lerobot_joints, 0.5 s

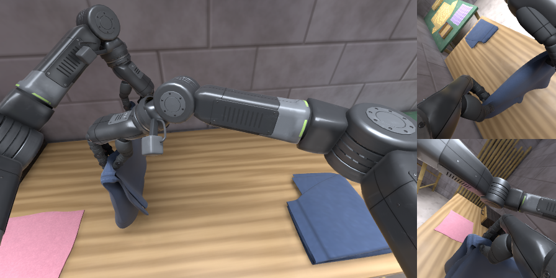R joints 93 -2 -84 85 106 -40 -17, 340 272 332, -5 34 -94, -13 93 34, 2, tips 14 32 123, 21 49 125, 4 49 126, -13 48 122, -28 85 110. L joints 85 38 -53 66 86 -108 -55, 532 300 333, -4 34 -94, -13 93 34, 3, tips 17 -34 125, 21 -52 126, 6 -52 126, -13 -48 122, -28 -48 109. Torso joints 351. Base. Head 9 40. Camera 82 16 652, 75 11 -65, 15 -99 0
{"right_j1.pos": 93.2, "right_j2.pos": -2.2, "right_j3.pos": -84.3, "right_j4.pos": 84.6, "right_j5.pos": 106.1, "right_j6.pos": -40.1, "right_j7.pos": -16.7, "right_grip.pos": 2, "right_thumb_x.pos": 14.3, "right_thumb_y.pos": 31.6, "right_thumb_z.pos": 123.4, "right_index_x.pos": 21.0, "right_index_y.pos": 49.1, "right_index_z.pos": 125.3, "right_middle_x.pos": 3.7, "right_middle_y.pos": 48.7, "right_middle_z.pos": 126.3, "right_ring_x.pos": -12.8, "right_ring_y.pos": 47.7, "right_ring_z.pos": 121.8, "right_little_x.pos": -27.7, "right_little_y.pos": 85.0, "right_little_z.pos": 109.8, "left_j1.pos": 84.9, "left_j2.pos": 38.0, "left_j3.pos": -53.3, "left_j4.pos": 66.1, "left_j5.pos": 85.8, "left_j6.pos": -108.4, "left_j7.pos": -54.8, "left_grip.pos": 3, "left_thumb_x.pos": 16.8, "left_thumb_y.pos": -33.9, "left_thumb_z.pos": 124.6, "left_index_x.pos": 21.4, "left_index_y.pos": -52.4, "left_index_z.pos": 126.2, "left_middle_x.pos": 6.4, "left_middle_y.pos": -51.6, "left_middle_z.pos": 125.9, "left_ring_x.pos": -12.7, "left_ring_y.pos": -47.6, "left_ring_z.pos": 121.8, "left_little_x.pos": -27.6, "left_little_y.pos": -48.5, "left_little_z.pos": 109.4, "t1.pos": 351.3, "forward.pos": 0.0, "left.pos": 0.0, "turn_left.pos": 0.0, "pan.pos": 8.7, "tilt.pos": 40.1}

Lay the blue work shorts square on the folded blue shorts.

{"right_j1.pos": 93.2, "right_j2.pos": -1.5, "right_j3.pos": -84.3, "right_j4.pos": 85.4, "right_j5.pos": 106.1, "right_j6.pos": -39.9, "right_j7.pos": -16.5, "right_grip.pos": 1, "right_thumb_x.pos": 20.6, "right_thumb_y.pos": 71.4, "right_thumb_z.pos": 103.0, "right_index_x.pos": 18.2, "right_index_y.pos": 24.4, "right_index_z.pos": 112.0, "right_middle_x.pos": 5.4, "right_middle_y.pos": 34.7, "right_middle_z.pos": 117.9, "right_ring_x.pos": -12.5, "right_ring_y.pos": 47.0, "right_ring_z.pos": 122.1, "right_little_x.pos": -27.6, "right_little_y.pos": 85.9, "right_little_z.pos": 109.7, "left_j1.pos": 85.1, "left_j2.pos": 37.6, "left_j3.pos": -53.5, "left_j4.pos": 66.3, "left_j5.pos": 85.6, "left_j6.pos": -108.5, "left_j7.pos": -54.2, "left_grip.pos": 0, "left_thumb_x.pos": 21.3, "left_thumb_y.pos": -77.5, "left_thumb_z.pos": 100.5, "left_index_x.pos": 18.5, "left_index_y.pos": -26.1, "left_index_z.pos": 112.9, "left_middle_x.pos": 4.6, "left_middle_y.pos": -38.3, "left_middle_z.pos": 118.3, "left_ring_x.pos": -12.3, "left_ring_y.pos": -47.0, "left_ring_z.pos": 122.1, "left_little_x.pos": -27.5, "left_little_y.pos": -48.4, "left_little_z.pos": 109.4, "t1.pos": 351.3, "forward.pos": 1.5, "left.pos": -58.6, "turn_left.pos": 0.6, "pan.pos": 8.6, "tilt.pos": 40.1}
